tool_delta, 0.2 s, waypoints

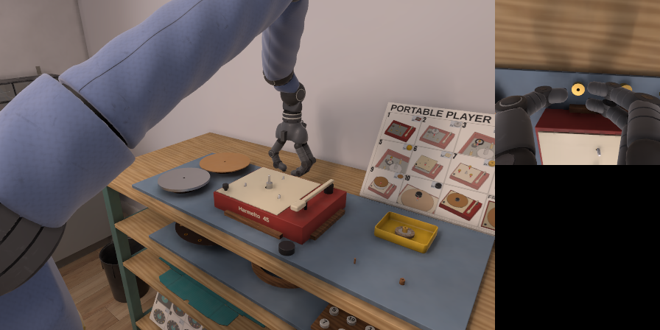R 127 467 1042, -2 100 -1, 75 1 -66, 30, tips 0 -27 158, 15 25 160, -15 25 160. Base. Camera 506, -1 39 92, 100 3 0

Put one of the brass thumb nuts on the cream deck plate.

R499500502500501501501t500500500i500500500m500500500 B500501500
